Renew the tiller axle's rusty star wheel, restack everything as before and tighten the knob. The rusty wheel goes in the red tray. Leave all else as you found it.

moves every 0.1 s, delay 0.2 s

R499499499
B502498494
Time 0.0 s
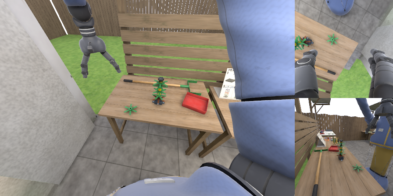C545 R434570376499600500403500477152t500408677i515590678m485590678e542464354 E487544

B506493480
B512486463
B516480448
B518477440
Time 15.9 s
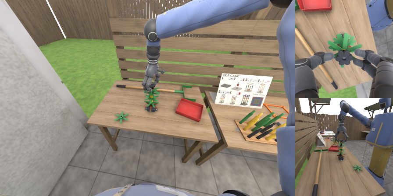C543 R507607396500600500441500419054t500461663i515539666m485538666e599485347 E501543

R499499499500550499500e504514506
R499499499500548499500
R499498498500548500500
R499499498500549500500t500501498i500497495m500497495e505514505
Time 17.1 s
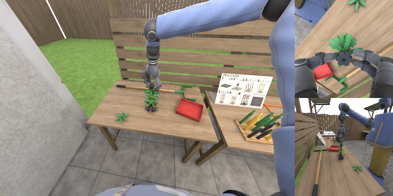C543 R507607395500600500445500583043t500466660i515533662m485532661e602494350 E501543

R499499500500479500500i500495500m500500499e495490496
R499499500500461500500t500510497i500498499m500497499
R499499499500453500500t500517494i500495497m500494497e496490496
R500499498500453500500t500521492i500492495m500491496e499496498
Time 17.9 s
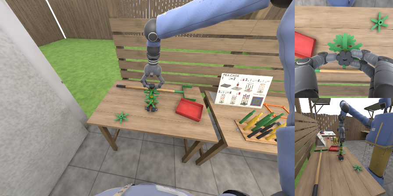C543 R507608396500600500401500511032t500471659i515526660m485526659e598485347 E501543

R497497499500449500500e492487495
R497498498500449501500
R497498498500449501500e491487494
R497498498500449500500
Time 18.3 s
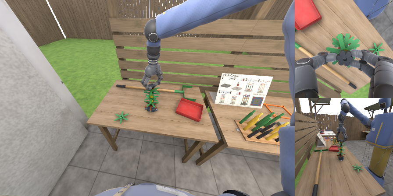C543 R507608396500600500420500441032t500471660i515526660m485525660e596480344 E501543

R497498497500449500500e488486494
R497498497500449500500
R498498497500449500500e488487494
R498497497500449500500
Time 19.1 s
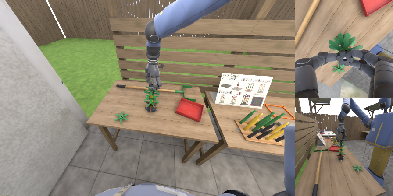C543 R507607396499600500554500416032t500471660i515526660m485525660e586467338 E501543

R499498497500449500500
R500497497500449500500
R500498498500449500500e482488492
R500498498500448500500
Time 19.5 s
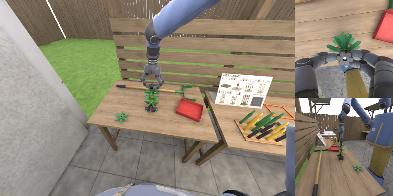C543 R506608396500600500594500466032t500471660i515526660m485525660e579461334 E501543

R500497498500447500500e480487491
R500498499500446501500
R500498499500447501500t500509496i500493497m500494497e479488490
R500497499500449500500t500502500i500499500m500499500e482492493
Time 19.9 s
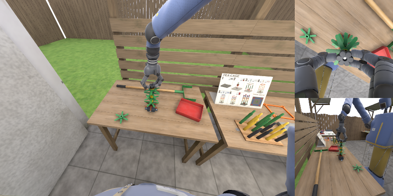C543 R507607395500600499591500541032t500471660i515526660m485525660e571455330 E501543

R500497499500453500500t500499500i500501500m500501500e491497498
R500498500500463500500t500497500i500502500m500502500e499501501
R500498500500476500500t500496500i500503500m500503500
R499499499500488500500t500495499i500506500m500507500
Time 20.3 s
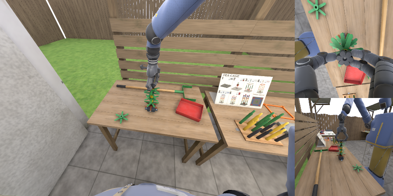C543 R507607395500600500533500595035t500469660i515528660m485527660e565451327 E501543

Rt500494500i500507501m500509501
R498499499t500496500i500505501m500506501
Rt500499500
R499499499500504500500t500499503i500504505m500504505
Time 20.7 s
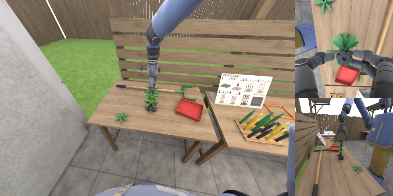C543 R507607395501600500517500599045t500464660i515533660m485532660e564450326 E501543

R499499499500521500500t500499503e515511510
R498499499500540500500e541528523
R499499500500550500500t500499501e554542532
R500499500500551499500
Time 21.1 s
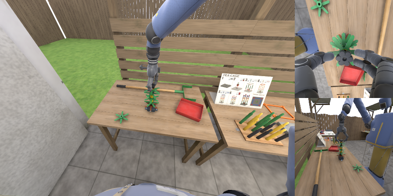C543 R507607395500600500529500596053t500462662i515538665m485538665e567452328 E501543

R499499499500551499500
R496498498500551499500
R497499498500552499500t500499501
R499499500500551499500
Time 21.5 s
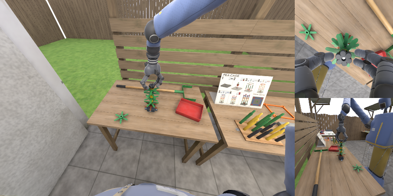C543 R506607395500600499586501550055t500461663i515539666m485539666e583464336 E501543

R500500500500551499500
R499499500500551499500e511516509
R499499499501551499500
R498499498501551499500
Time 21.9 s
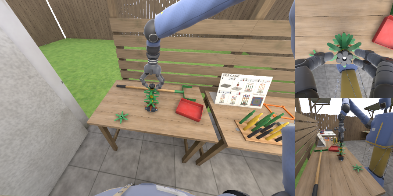C543 R507607396500600499595500468056t500460664i515539666m485539666e590472341 E501543

R499499498500551500500e510517508
R500499500500552500500
R500499499500552499500
R499499499500550499500e507516507
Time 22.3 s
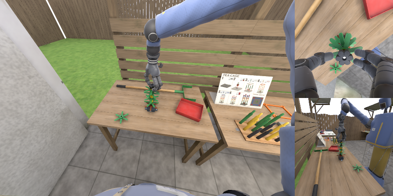C543 R507607396499600500547500412056t500460664i515539666m485539666e595478344 E501543

R499499499500549500500
R499499499500549500500e507515506
R499499498500549499500
R499499498500549499500
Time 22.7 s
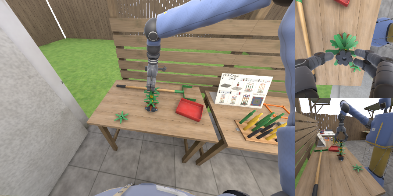C543 R507607396499600500474500403056t500460664i515539666m485539666e599485346 E501543

R499499499500549499500e505514506
R499499499500549500500
R498498499500549500500
R499499498500549499500e504513506
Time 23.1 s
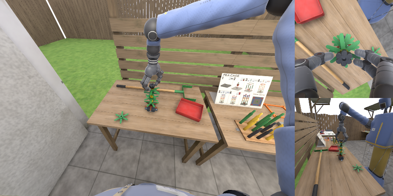C543 R507607396500600500422500437056t500460664i515539666m485539666e601490349 E501543

R499499498500549499500
R498498499500549499500t500503496i500497496m500497496e503512505
R499499499500549500500t500503499i500497500m500497500
R499499499500546500500t500502497i500497496m500497496e502509503
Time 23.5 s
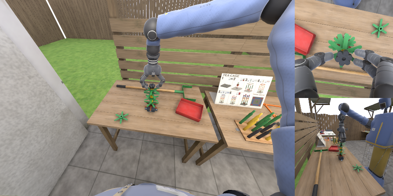C543 R507607396500600500401500514056t500460664i515538666m485539666e603495351 E501543

R499499498500535499500t500502501i500498500m500498500e498497499
R499499498500523499500t500506499i500495498m500495498e496488496
R498498499501515500500t500506497i500494497m500494497e496488496
R499498499500510500500t500509496i500490497m500490497e497491497
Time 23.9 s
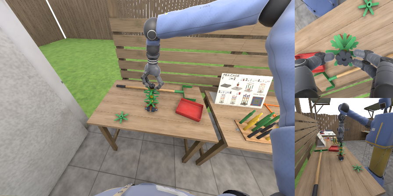C543 R507607395500600500425500567049t500463662i515535663m485535663e603497352 E501543

R499499499500502500500t500495500e496491497
R499499500500492500500e495489496
R498498500500474500500t500498501i500499500m500499500
R499498499500459500500t500512496i500497499m500497499e496490496
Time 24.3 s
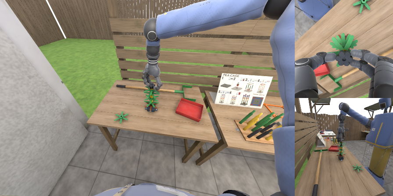C543 R507607395500600500432500573037t500466660i515526660m485526660e601492350 E501543

R499498498500454501500t500518493i500493497m500494497
R500498498500455500500t500518492i500491496m500491496
R499498499500455500500i500490496
R498498499500453500500m500490496
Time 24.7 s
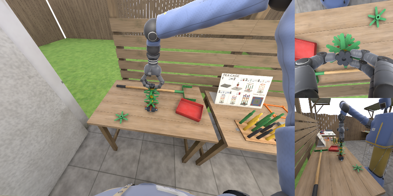C543 R507607396500600500403500525034t500469660i515526660m485525660e599487348 E501543

R498498499500451500500t500514494i500489495
R498498499500451500500m500491496
R498497499500450500500e493488495
R498497499500450500500
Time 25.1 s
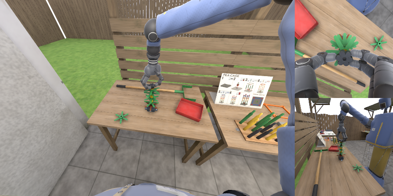C543 R507607396500600500410500457033t500470660i515526660m485525660e598484346 E501543

R498498499500451500500e491487494
R498497499500450501500
R498498499500450501500e491487494
R498498499500451500500
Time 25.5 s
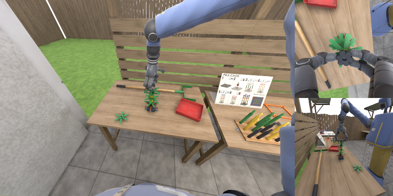C543 R507607396500600500462500408032t500470660i515526660m485524659e594478344 E501543

R498497498500450500500
R498497498500449500500e488486493
R498497499500448501500
R498497498500448501500e486486493
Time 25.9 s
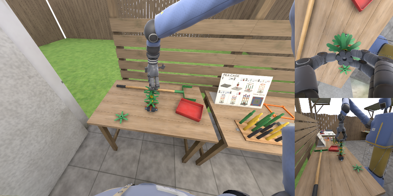C543 R507607396500600499525500403032t500470660i515526660m485524659e590472341 E501543

R499497499500448500500
R499498499500449500500
R499497499500449501500e485487492
R499497499500448501500
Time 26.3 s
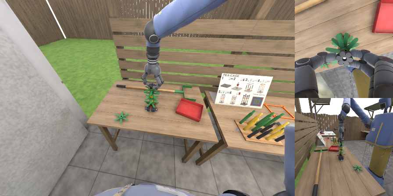C543 R506607396500600499590500456032t500470660i515526660m485524659e584465337 E501543

R499497499500448500500
R499498499500448500500e481487492
R499497499500448501500
R499497499500449501500t500510495i500491496m500493497
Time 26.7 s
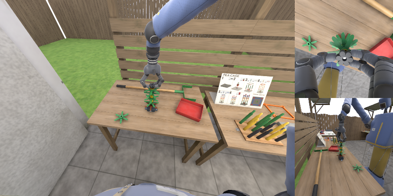C543 R506607396500600499595500531032t500470660i515526660m485524659e577459333 E501543

R499497499500449500500t500504499i500497499m500498499e479488491
R499497499500450500500t500499500i500501500m500501500
R498498499500460500500t500498500i500502500m500502500e490496497
R499498500500474500500t500497499i500503500m500503500e504504504
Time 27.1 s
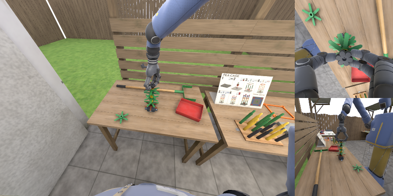C543 R507607395500600500556500583033t500469660i515526660m485524659e569453329 E501543

R499498500500487500500t500496500i500504500m500504500
Rt500493501i500508501m500510501
Ri500506501
R499499498500500500500t500498500m500505501
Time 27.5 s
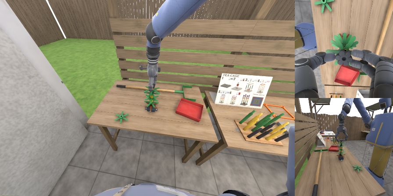C543 R507607396500600500516500599041t500465660i515530660m485529660e568452328 E501543

Rt500501499
R499499499500502500500t500501501i500504505m500503505
R498499499500519500500t500498504e516513511
R498499499500539500500t500498504e537529522
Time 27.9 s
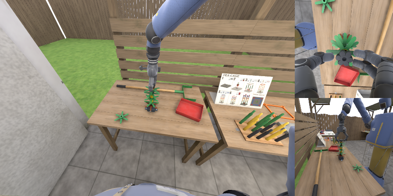C543 R507607395500600500516500599050t500462660i515535661m485535661e568452328 E501543

R500500500500549499500
R501500500500551499500
R498498498500551499500
R497498498500551499500
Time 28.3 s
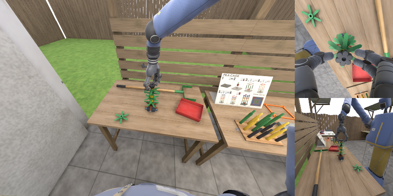C543 R507607396500600500559500581056t500460664i515539666m485539666e578460334 E501543

R498499499500551499500
R499500500500551499500
R500499500501551500500e514517510
R499499499501551500500
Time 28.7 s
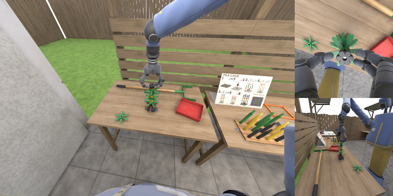C543 R507607396500600499600500510055t500460664i515539666m485539666e586467338 E501543

R499498499500551499500
R499499499500551499500e509517509
R499499500500551499500
R499499499500551500500e510517508
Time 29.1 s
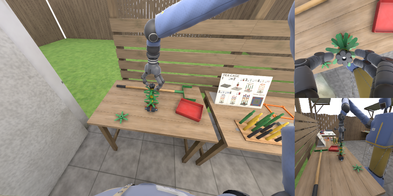C543 R507607396500600500579500439055t500460664i515539666m485539666e592474342 E501543

R499499499500552500500
R499499498500551499500
R499499499500551499500e507515507
R499499499500550499500
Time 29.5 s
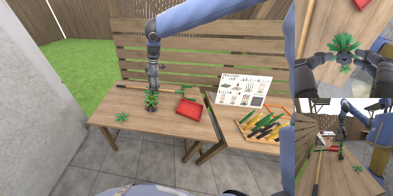C543 R507607396499600500515500401055t500460664i515539666m485539666e596480345 E501543

R499499499500549499500
R499499498500548499500e506514506
R500499498500549500500
R499498499501548500500e506513505
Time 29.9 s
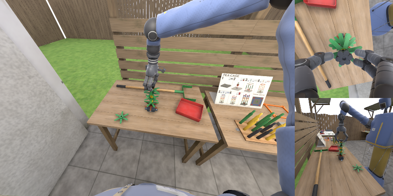C543 R507607396500600500445500417055t500460664i515539666m485539666e599486347 E501543

R499500499500549499500
R498499498500548499500
R499499498500549499500e504513505
R499499499500549500500t500503496i500497496m500497496
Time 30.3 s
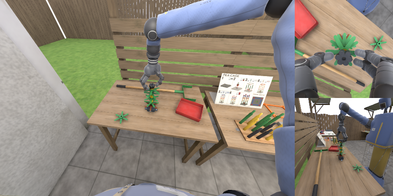C543 R507607396500600500403500474055t500460664i515539666m485539666e601491349 E501543

R499498499500548500500t500504498i500498500m500498500e504511504
R499499499500546500500t500502496i500497496m500497496
R499499498500535499500t500502499i500498500m500498500e498499500
R498499498500523499500t500505499i500495499m500495499e495488496
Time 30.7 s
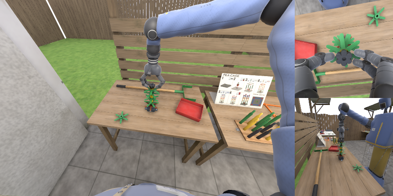C543 R507607396500600500410500543051t500463662i515537664m485537664e603496351 E501543

R498497499501515500500t500505498i500494497m500494497e495487496
R499499499500510500500t500509498i500490497m500490497e497491497
R500499499500502500500t500495501e496491497
R499499499500492500500i500494499m500494499e495490496
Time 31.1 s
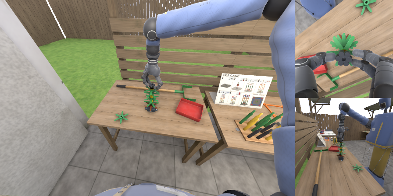C543 R507607395500600500429500571041t500467660i515531662m485531662e602493350 E501543

R498498500500474500500i500494500m500500499
R499498499500459500500t500509496i500497498m500498498e496489495
R500498499500453501500t500516494i500495497m500495498
R500498498500454501500t500519492i500492495m500491496
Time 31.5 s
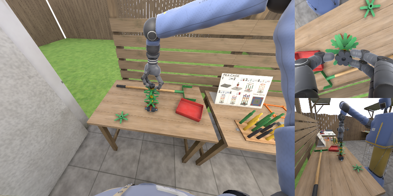C543 R507607396500600500419500559040t500463661i515525661m485525660e600488348 E501543

R499498499500454500500i500490496m500491497
R498498499500452500500i500489495m500490496
R498498499500451500500
R498498499500450500500t500513494m500491497
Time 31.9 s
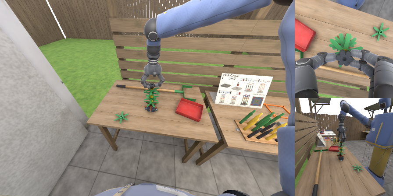C543 R507607396500600500400500495032t500470659i515526660m485525659e598484346 E501543

R498498499500449500500e492488495
R498498499500449500500
R498497498500449500500e491486494
R498498498500449501500
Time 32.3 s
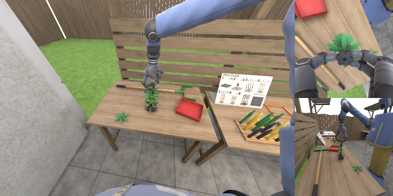C543 R507607396500600500436500423032t500470659i515526660m485524659e596480344 E501543

R498498498500449501500e490486494
R498498498500449500500
R498498498501448500500
R498498498501449501500e488486492
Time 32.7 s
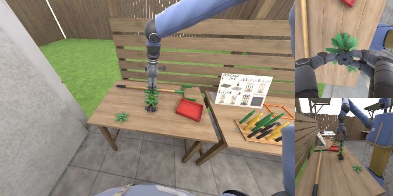C543 R507607396499600499496499400032t500470659i515526660m485524659e592474341 E501543

R499498498500449501500
R499497498500449500500
R499498499500448500500e484487493
R499498499500448500500
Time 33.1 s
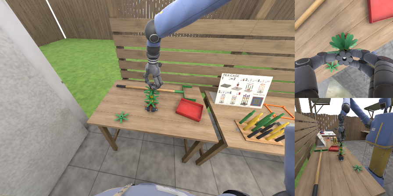C543 R507607396499600499573500431032t500470659i515526660m485524659e586467338 E501543

R499497499500449500500
R499498499500450501500e484487492
R499498499500450501500
R499497499501449500500
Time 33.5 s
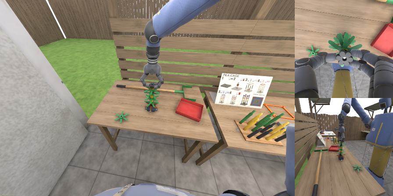C543 R507607396500600499600500501032t500470659i515526660m485524659e579461334 E501543

R499498499500449500500
R499498499500449501500t500507498i500494498m500495498e481489491
R499497499500449501500t500501500i500499500m500499500
R499497499500454500500t500499500i500501500m500501500
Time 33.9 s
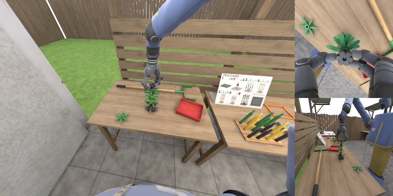C543 R507607395501600500579500562032t500470659i515526660m485524659e571455330 E501543

R499498499500466500500t500497500i500502500m500503500e492498499
R499499499500479500500t500496499i500503499m500504499
R499499500500491500500t500494500i500507500m500509500
R499499499500498500500t500495502i500508501m500510502
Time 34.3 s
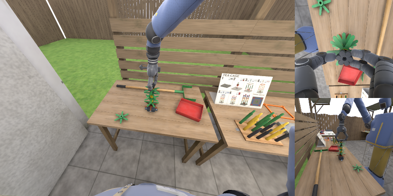C543 R507606395501600500526500597036t500468660i515528661m485526660e565450326 E501543

Rt500498501i500506501m500507502
R499498499m500503501
R499498499500508500500t500499503i500504505m500503505
R498499499500528500500t500497504m500503505e528520517
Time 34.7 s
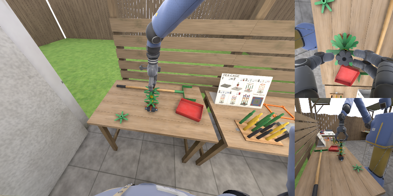C543 R507607395500600500517500598050t500462661i515535661m485536661e565450326 E501543

R498500499500545500500e554541532
R500500500500551500500e560552537
R500499500500551499500
R498499499500551499500
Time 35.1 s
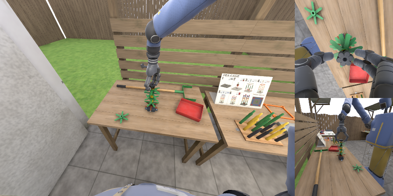C543 R507606396500600500559500581056t500460664i515539666m485539666e577458332 E501543

R496498498500551499500
R497499498500550499500
R499499500500550499500
R500500500500550499500
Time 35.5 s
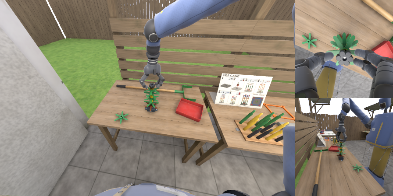C543 R506607396500600500596500528056t500460665i515539666m485539666e589470340 E501543

R500499499500550499500e510517508
R499499499500551500500
R498498499500550500500e509515507
R499499499500550499500
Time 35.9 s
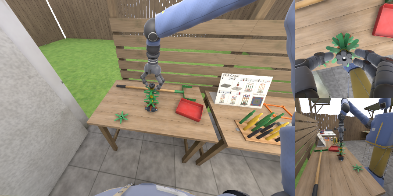C543 R507606396500600499585500447056t500460665i515539666m485539666e594477343 E501543

R499499499500551499500
R499500499500550499500e508517507
R500499499500550499500
R499499498500551499500e506514506
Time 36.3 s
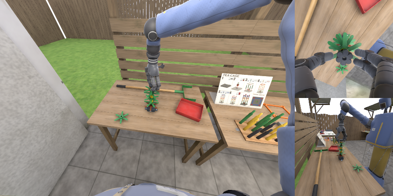C543 R507606396499600500536500407056t500460665i515539666m485539666e598484346 E501543

R499499498500551499500
R499498499501550500500t500501500i500499499m500499499
R499499499501550500500t500503496i500499500m500499500e506515506
R500499499500551499500t500505498i500496499m500496499
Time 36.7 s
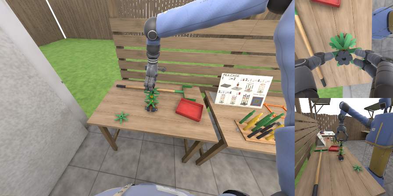C543 R507606396500600500454500411056t500460665i515539666m485539666e600489348 E501543

R499499499500545499500t500503496i500497496m500497496e500507504
R499500499500532500500t500503501i500497499m500497499e498497499
R498498498500520500500t500498501i500499497m500500497e496490496
R499498498500513500500t500507497i500492497m500492497
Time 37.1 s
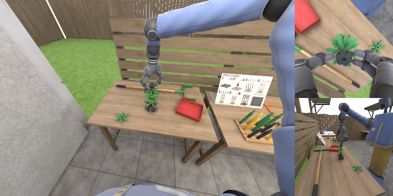C543 R507607396500600500411500455049t500464662i515536665m485536665e602494350 E501543

R499498499500507500500t500509496i500490496m500490496
R500499500500500500500i500490498m500490498
R499499499500487500500t500495501m500494499
R497498499500468500500t500498501i500499500m500499500e496492498
